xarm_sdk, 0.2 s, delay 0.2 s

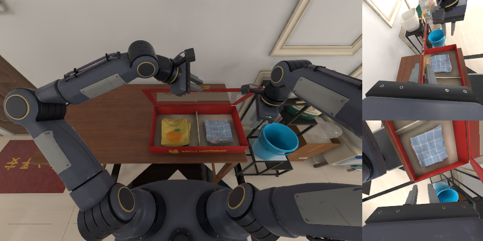R 356 -289 207, 1 0 -100, 97 -26 1, 26. L 436 -66 323, 31 -72 -62, -90 0 -44, 16. Base. Head 0 54. Camera 45 0 650, 58 0 -81, 0 -100 0
right.set_servo_cartesian([355.6, -289.1, 207.2, 179.7, 0.0, 74.9])
right.set_gripper_position(197)
left.set_servo_cartesian([436.2, -66.0, 322.9, -144.8, -40.5, -114.3])
left.set_gripper_position(125)
base.move(0.0, 0.0, 0.0)
head.move(0.1, 54.3)

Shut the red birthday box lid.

right.set_servo_cartesian([355.6, -289.2, 207.2, 179.8, 0.0, 74.9])
left.set_servo_cartesian([425.8, -65.9, 317.5, -142.7, -39.8, -115.6])
base.move(-0.1, -0.1, 0.0)
